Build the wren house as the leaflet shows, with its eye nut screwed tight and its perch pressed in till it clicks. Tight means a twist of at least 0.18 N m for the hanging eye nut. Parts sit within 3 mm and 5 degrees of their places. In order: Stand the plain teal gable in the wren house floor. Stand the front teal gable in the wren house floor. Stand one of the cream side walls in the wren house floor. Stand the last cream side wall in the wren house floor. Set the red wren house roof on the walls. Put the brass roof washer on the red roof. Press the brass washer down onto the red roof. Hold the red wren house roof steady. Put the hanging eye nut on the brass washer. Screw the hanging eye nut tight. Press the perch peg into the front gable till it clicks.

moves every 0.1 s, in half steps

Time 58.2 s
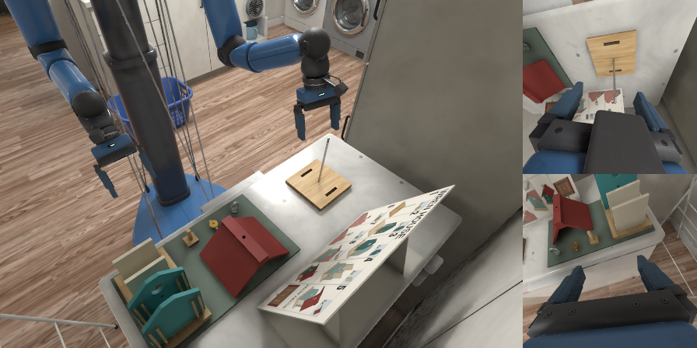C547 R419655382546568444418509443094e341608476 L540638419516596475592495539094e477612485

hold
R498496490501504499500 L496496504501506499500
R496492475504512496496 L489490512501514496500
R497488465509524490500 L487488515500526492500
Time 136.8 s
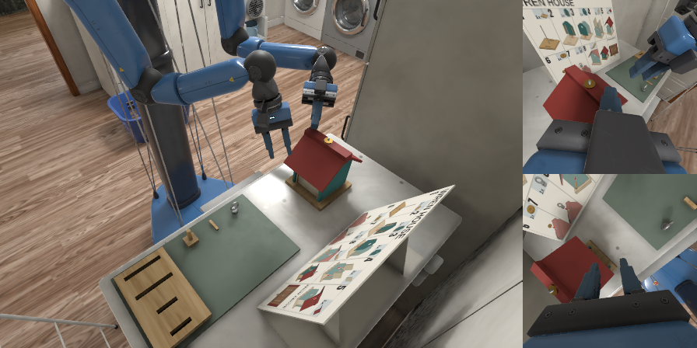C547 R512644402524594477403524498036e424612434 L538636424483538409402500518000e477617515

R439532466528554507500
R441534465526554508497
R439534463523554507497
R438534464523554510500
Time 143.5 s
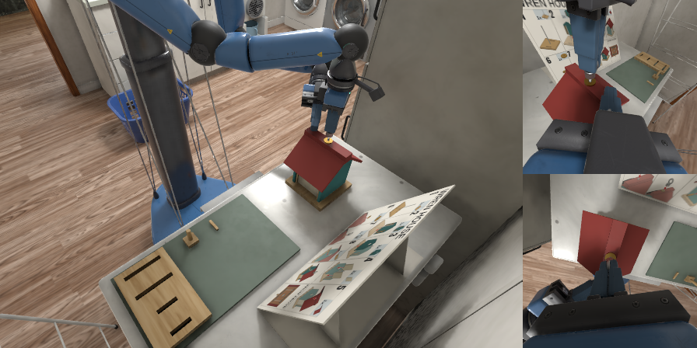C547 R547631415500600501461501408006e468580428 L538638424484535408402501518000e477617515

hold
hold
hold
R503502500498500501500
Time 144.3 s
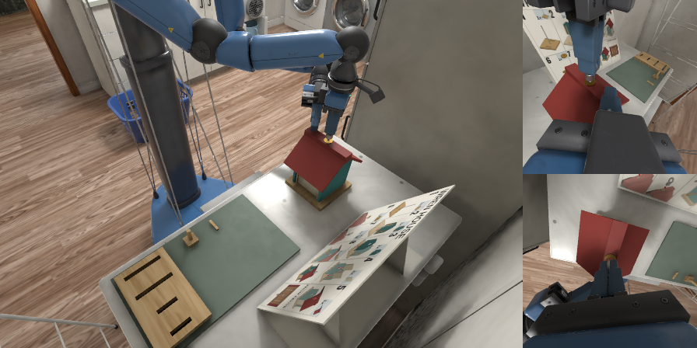C547 R547632415499600500461500408006e469579428 L538638424484535408402501518000e477617515

R502510499
R502510499
R502508499
R502506499
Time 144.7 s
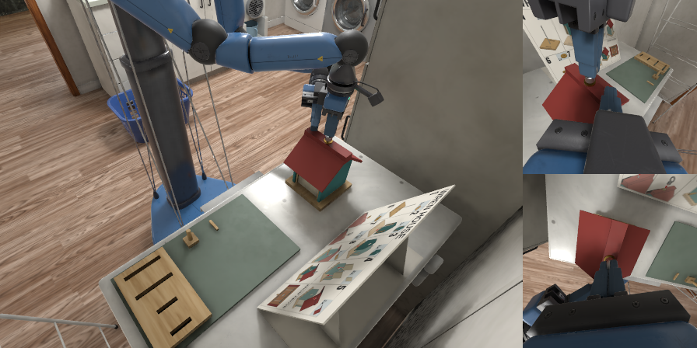C547 R547634415499600500461500408006e469579428 L538638424484535408402501518000e477617515

R503504500
hold
hold
R504502499500546500500
R504502499499592498500
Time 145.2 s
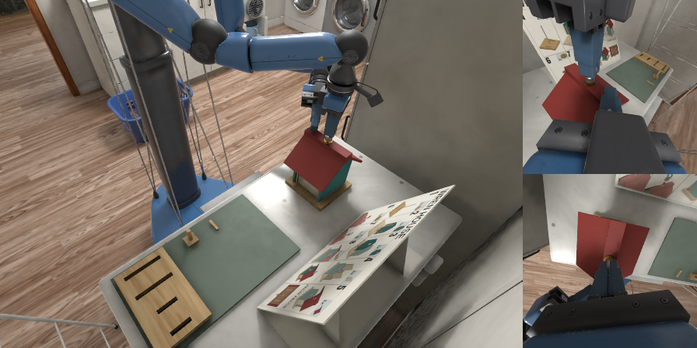C547 R547634415499600500448500414006e469579428 L538638424484535408402501518000e477617515

R504502499499606498500
R504502499499608498500
R504502499499608498500
R504502499500608500500
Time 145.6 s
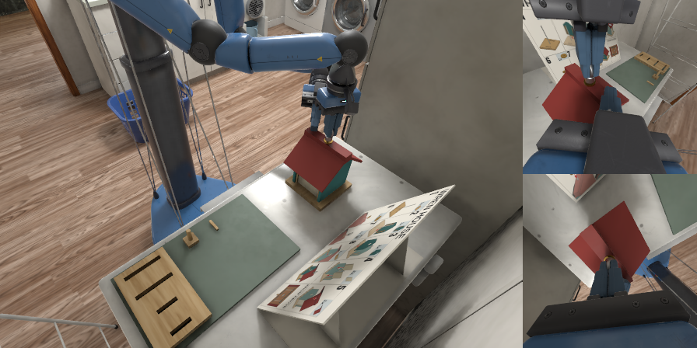C547 R547634415500600500402500480006e469579428 L538638424484535408402501518000e477617515

R504502499500608500500
R504502499500608500500
R504502499500608500500
R504502499500608500500
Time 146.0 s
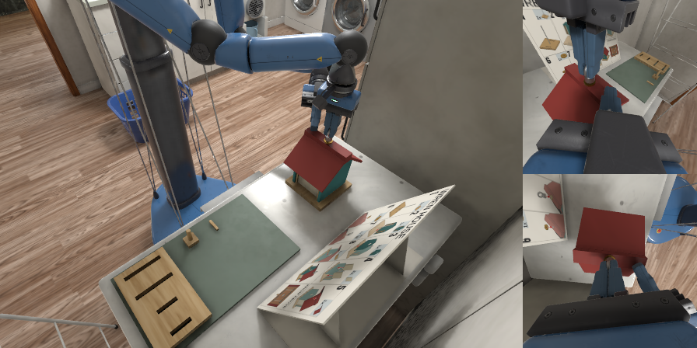C547 R547634415500600500420500560006e469580428 L538638424484535408402501518000e477617515

R504502499500606500500
R504502499500606500500
R504502499500608500500
R504502499500608500500
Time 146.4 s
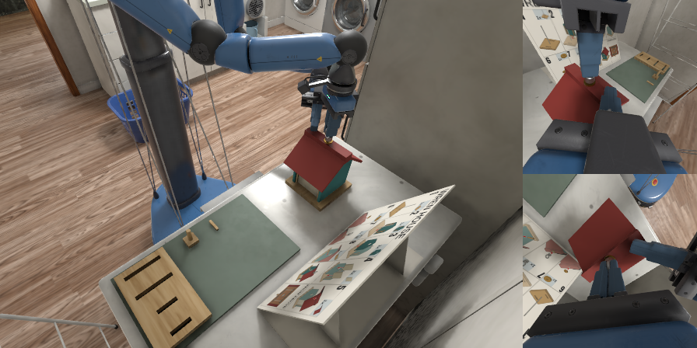C547 R547634415500600500490500599006e468580428 L538638424484535408402501518000e477617515

R504502499500608500500
R504502499500608500500
R504502499500608500500
R504502499500608500500
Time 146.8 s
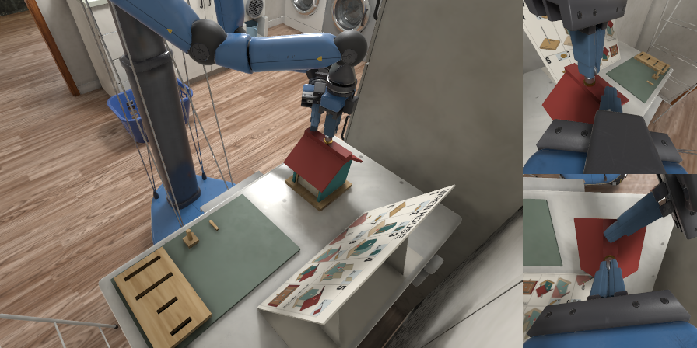C547 R547634415500600500567500574006e469579428 L538638424484535408402501518000e477617515

R504502499500606500500
R504502499502608499500
R504502499502608499500
R504502499500606500500
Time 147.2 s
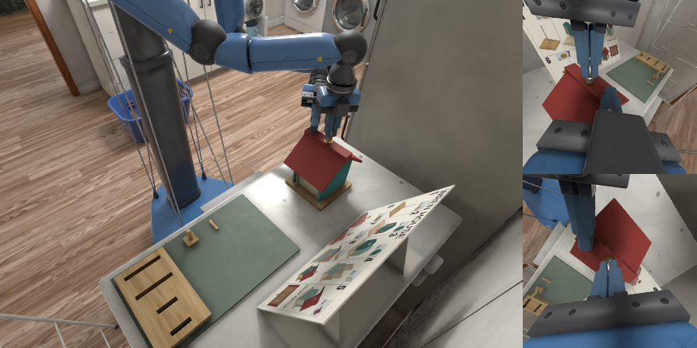C547 R547634415500600500600500501006e469580428 L538638424484535408402501518000e477617515

R504502499500608500500
R504502499502608499500
R504502499502608499500
R504502499500608500500
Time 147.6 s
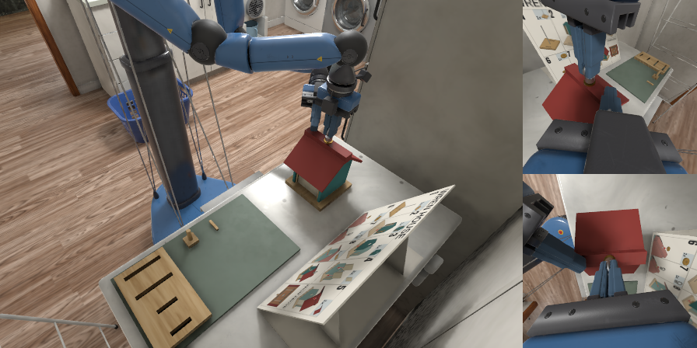C547 R547634415500600500568500427006e469579428 L538638424484535408402501518000e477617515

R504502499500608500500
R504502499502600499500
R504502499502560499500
R504502499500520500500
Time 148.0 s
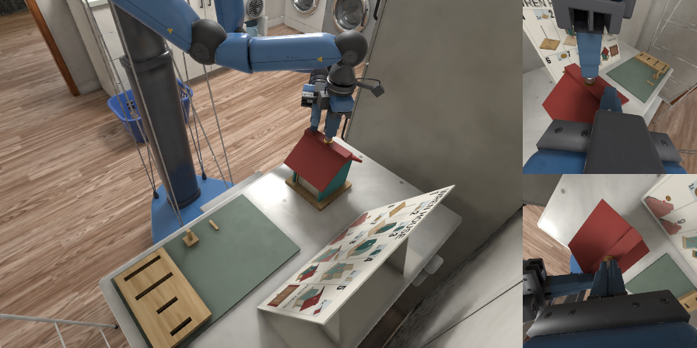C547 R547634415500600500507500400006e469579428 L538638424484535408402501518000e477617515

hold
hold
R504502499500500500536
hold
hold
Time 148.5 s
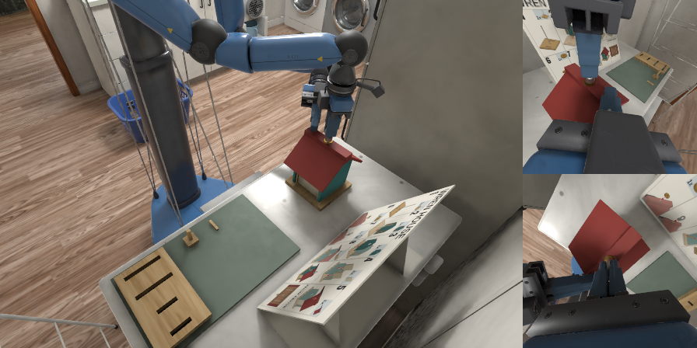C547 R547634415500600500506500400015e469579428 L538638424484535408402501518000e477617515

hold
hold
hold
R502502499500492500500
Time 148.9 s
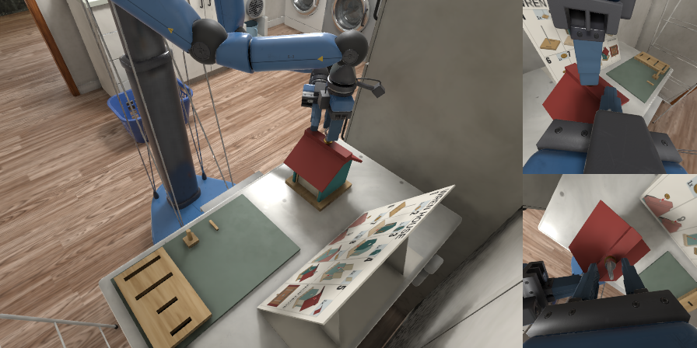C547 R547634415500600500507500400042e469579428 L538638424484535408402501518000e477617515

R502502499500450500500
R503500498500406500500
R503500498500388500500
R503502498500384500500
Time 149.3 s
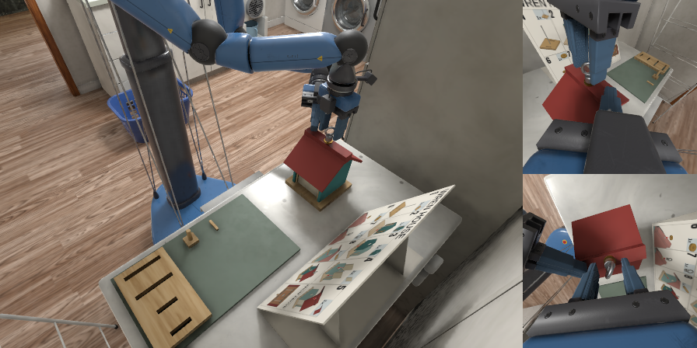C547 R547634415500600500570500428042e469579428 L538638424484535408402501518000e477617515

R502504499501384502500
R502502499501384502500
R503500498500384500500
R503502498500384500500
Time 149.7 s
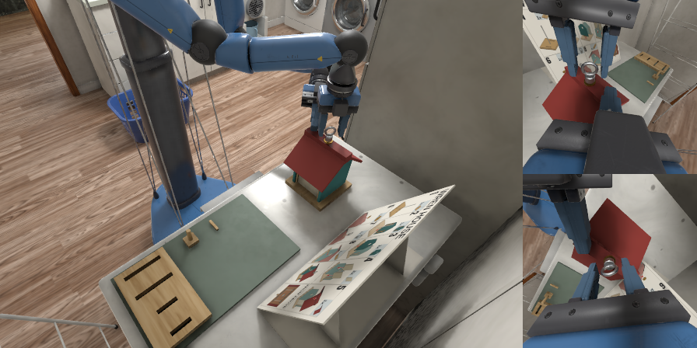C547 R547634415500600500599500510042e469579428 L538638424484535408402501518000e477617515

R502502499500384500500
R502500499500386500500
R502502499500384500500
R503502498500384500500
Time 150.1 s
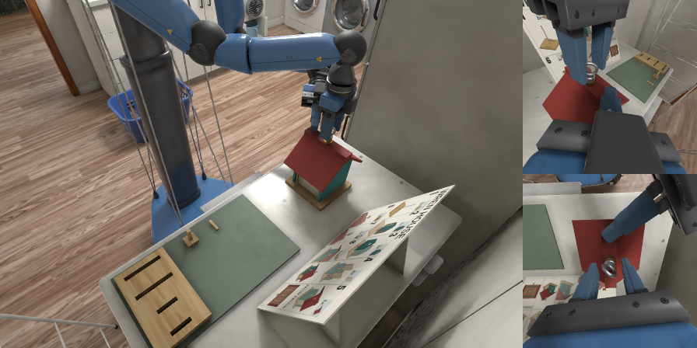C547 R547634415501600500554500584042e468580428 L538638424484535408402501518000e477617515

R503502498498386501500
R504500499498384501500
R503500500501384502500
R502502499501384502500
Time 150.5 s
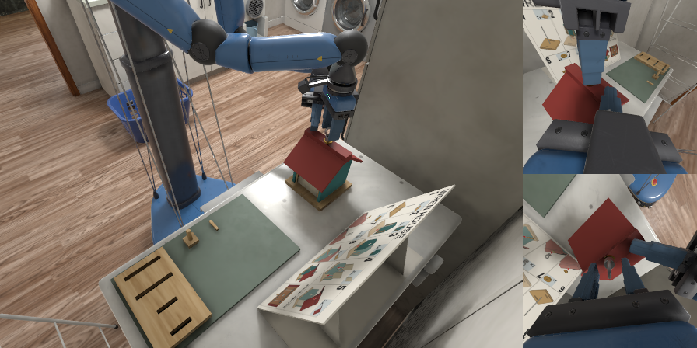C547 R547634415500600500469500595042e469579428 L538638424484535408402501518000e477617515

R503502498500384500500
R503502498500384500500
R502502499500384500500
R502502499500384500500
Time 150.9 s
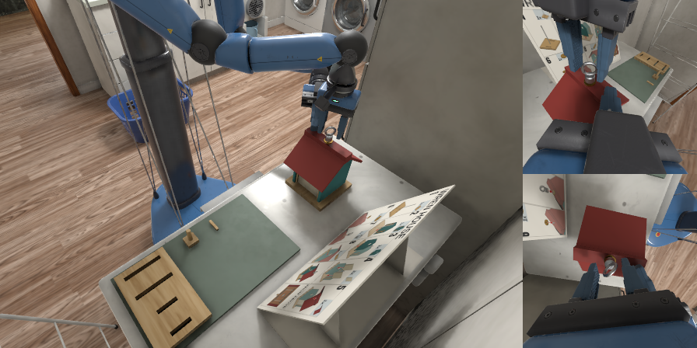C547 R547634415500600500406500535042e469579428 L538638424484535408402501518000e477617515

R502502499500384500500
R503502498500384500500
R503502498500384500500
R503502498500384500500
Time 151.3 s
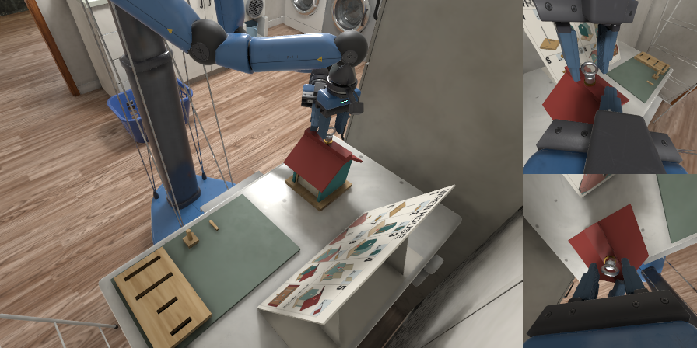C547 R547634415500600500414500448042e469579428 L538638424484535408402501518000e477617515

R502502499500384500500
R503500500500392500460
R504502499500434500460
R503502498500478500460
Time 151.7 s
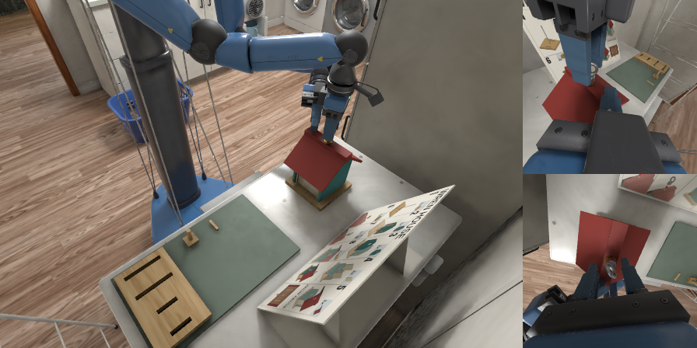C547 R547634415500600500461500408038e469579428 L538638424484535408402501518000e477617515

hold
R502502499500500500469
hold
hold
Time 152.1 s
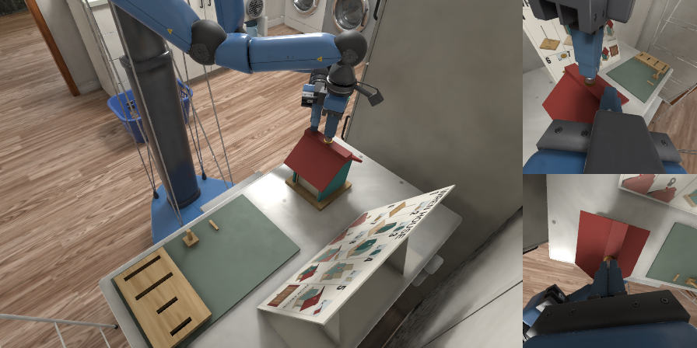C547 R547634415500600500462500408006e468580428 L538638424484535408402501518000e477617515

hold
R504502499500510500500
R504502499500550500500
R504502499500594500500
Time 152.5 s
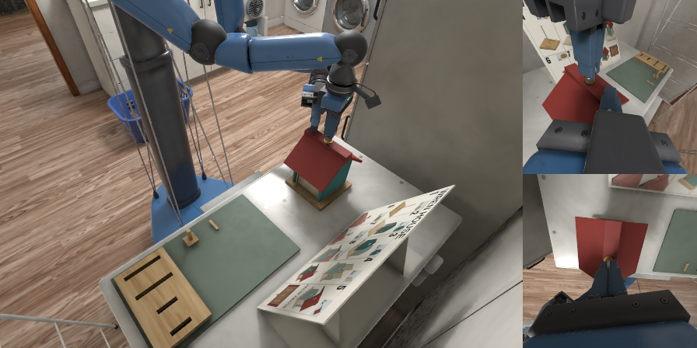C547 R547634415500600500438500421006e469579428 L538638424484535408402501518000e477617515

R504502499500612500500
R504502499500616500500
R504502499500616500500
R504502499500616500500
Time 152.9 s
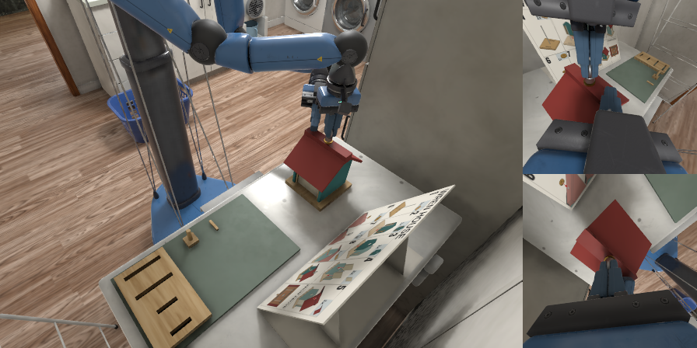C547 R547634415500600500400500498006e469579428 L538638424484535408402501518000e477617515

R504502499500616500500
R504502499500616500500
R504502499500616500500
R504502499500616500500
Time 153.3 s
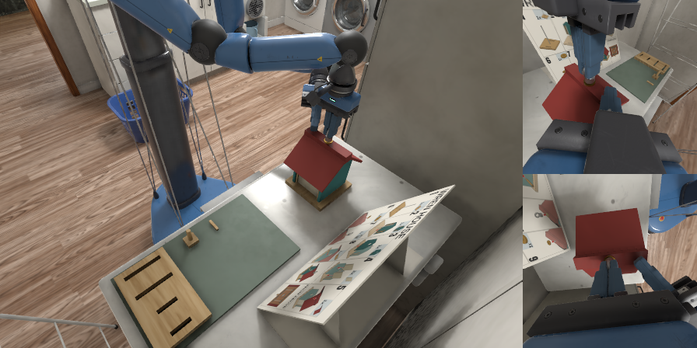C547 R547634415500600500436500577006e469579428 L538638424484535408402501518000e477617515

R504502499500616500500
R504502499500616500500
R504502499500616500500
R504502499500616500500
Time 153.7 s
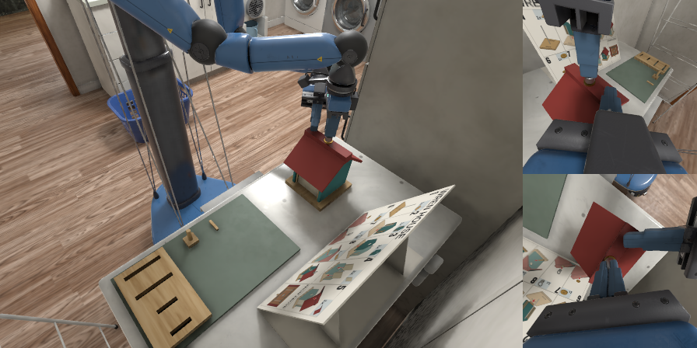C547 R547634415500600500521500598006e469579428 L538638424484535408402501518000e477617515

R504502499500616500500
R504502499500616500500
R504502499500616500500
R504502499500616500500
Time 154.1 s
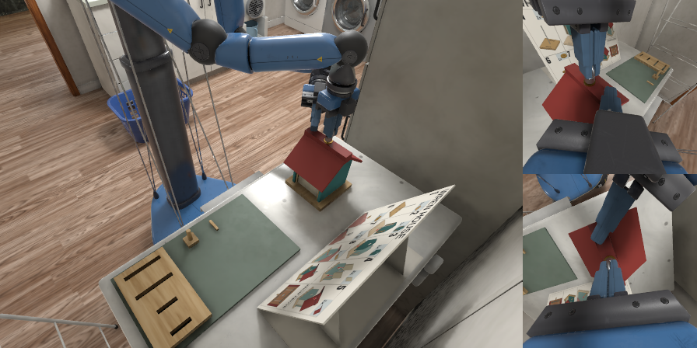C547 R547634415500600500589500545006e469579428 L538638424484535408402501518000e477617515

R504502499500616500500
R504502499500616500500
R504502499500616500500
R504502499500616500500
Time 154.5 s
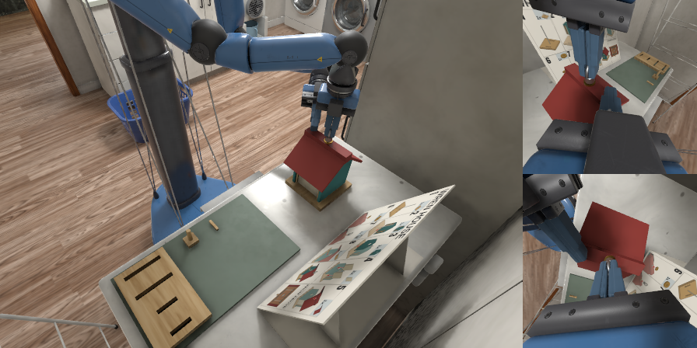C547 R547634415500600500591500458006e469579428 L538638424484535408402501518000e477617515

R504502499500618500500
R504502499500616500500
R504502499500616500500
R504502499500608500500
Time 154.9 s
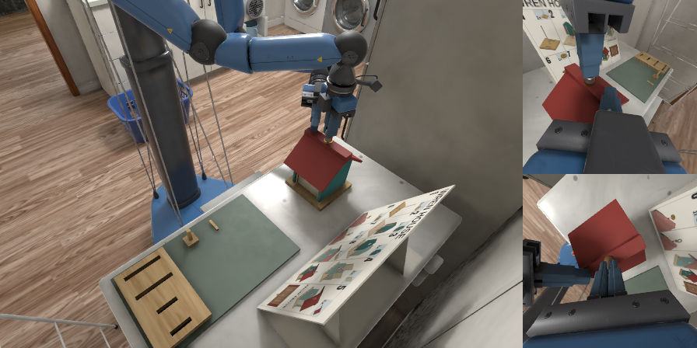C547 R547634415500600500525500403006e469579428 L538638424484535408402501518000e477617515

R504502499500566500500
R504502499500522500500
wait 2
R504502499500498500536
hold
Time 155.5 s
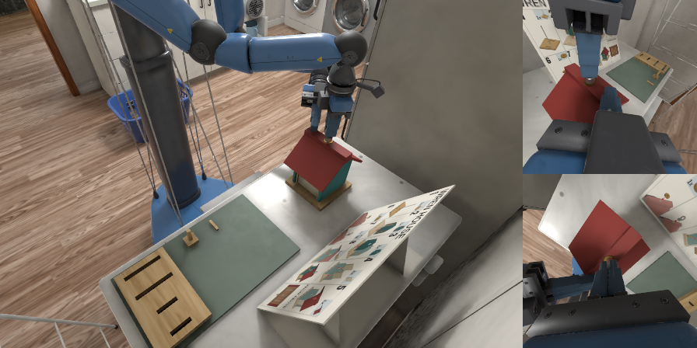C547 R547634415500600500506500400006e469579428 L538638424484535408402501518000e477617515

hold
R504502499500500500500
hold
hold
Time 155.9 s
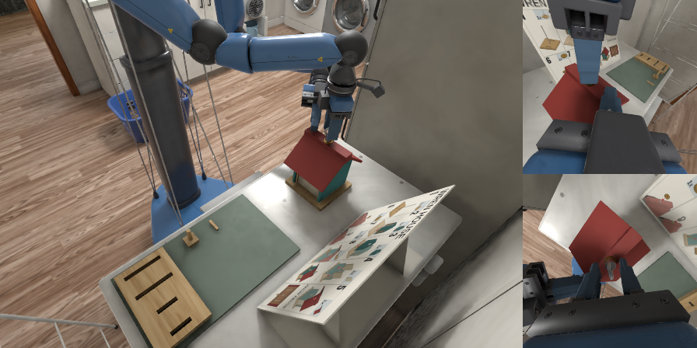C547 R547634415500600500505500400042e469579428 L538638424484535408402501518000e477617515

hold
hold
R502502499500492500500
R502502499500450500500
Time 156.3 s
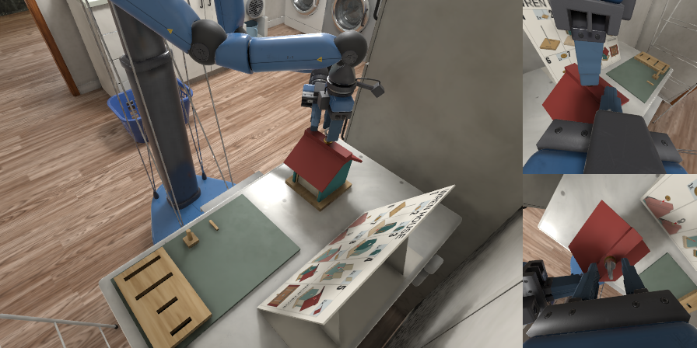C547 R547634415500600500514500401042e469580428 L538638424484535408402501518000e477617515

R502502499500406500500
R503502498500388500500
R503502498500384500500
R503500498500384500500
